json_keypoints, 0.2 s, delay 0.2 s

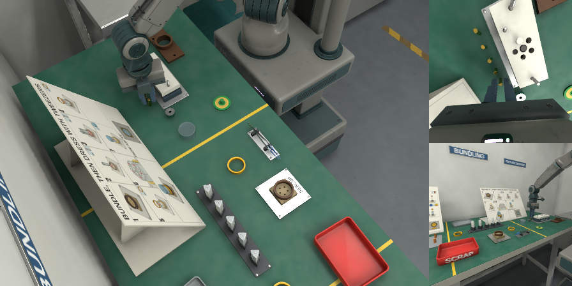R 496 55 32, 0 0 -100, -95 31 0, 14. Camera 697 757 980, -25 -44 -86, -83 56 -5
{"arm": {"points": [496.3, 55.3, 152.3, 512.3, 49.6, 32.3, 479.6, 60.2, 32.3]}}

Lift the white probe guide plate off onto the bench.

{"arm": {"points": [468.5, 32.4, 182.9, 505.5, 25.6, 63.1, 432.1, 38.1, 62.8]}}
